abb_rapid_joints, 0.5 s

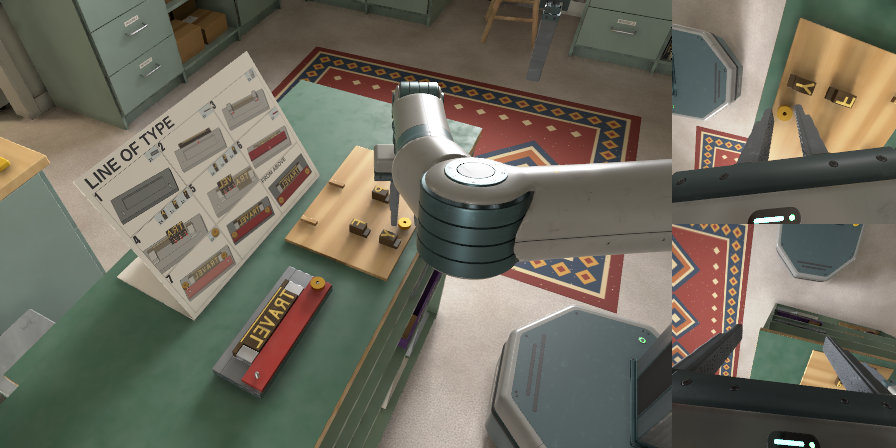R joints 121 42 -104 133 -69 80 -94, 425 -175 1094, 0 0 -100, 0 100 0, 128. L joints 93 31 -107 104 89 -74 3, 585 132 886, -1 0 -100, 94 34 0, 33. Torso joints 717. Camera 450 789 1604, 27 -62 -74, -93 -37 -3
T_ROB_R: MoveAbsJ [121.0,42.4,-104.4,132.7,-68.5,80.4,-94.4], vmax, fine, tool0;
T_ROB_R: g_MoveTo 128.0;
T_ROB_L: MoveAbsJ [92.7,30.7,-107.2,103.6,88.6,-74.1,2.5], vmax, fine, tool0;
T_ROB_L: g_MoveTo 33.5;
Set_torso [716.6];

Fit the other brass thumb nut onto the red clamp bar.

T_ROB_R: MoveAbsJ [121.1,42.4,-104.3,132.6,-68.4,80.5,-94.4], vmax, fine, tool0;
T_ROB_L: MoveAbsJ [92.0,30.5,-107.9,103.4,87.4,-73.1,2.9], vmax, fine, tool0;
